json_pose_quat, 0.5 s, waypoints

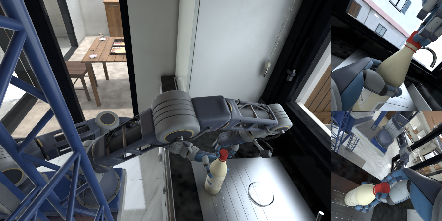R 231 -603 242, 0 0 -100, 32 95 0, 24, tips 13 19 105, 20 56 105, 5 56 105, -8 36 47. L 225 -605 130, -96 -26 -9, -26 97 0, 59, tips 13 -5 105, 18 -76 106, 4 -76 105, -10 -77 102. Camera -169 -352 796, 76 -7 -64, -7 -100 2
{"right": {"position": [0.231, -0.603, 0.242], "rotation": [0.000, 0.160, 0.987, -0.002], "gripper": 0.024, "thumb": [0.013, 0.019, 0.105], "index": [0.020, 0.056, 0.105], "middle": [0.005, 0.056, 0.105], "ring": [-0.008, 0.036, 0.047]}, "left": {"position": [0.225, -0.605, 0.130], "rotation": [0.670, 0.096, -0.731, 0.088], "gripper": 0.059, "thumb": [0.013, -0.005, 0.105], "index": [0.018, -0.076, 0.106], "middle": [0.004, -0.076, 0.105], "ring": [-0.010, -0.077, 0.102]}}

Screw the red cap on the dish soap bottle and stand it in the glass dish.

{"right": {"position": [0.231, -0.602, 0.239], "rotation": [0.000, 0.634, 0.773, -0.001], "gripper": 0.009, "thumb": [0.015, 0.042, 0.098], "index": [0.018, 0.045, 0.102], "middle": [0.005, 0.045, 0.101]}, "left": {"position": [0.225, -0.605, 0.128], "rotation": [0.670, 0.097, -0.731, 0.087], "gripper": 0.044, "thumb": [0.013, -0.033, 0.102], "index": [0.017, -0.060, 0.106], "middle": [0.003, -0.071, 0.105], "ring": [-0.010, -0.072, 0.102]}}
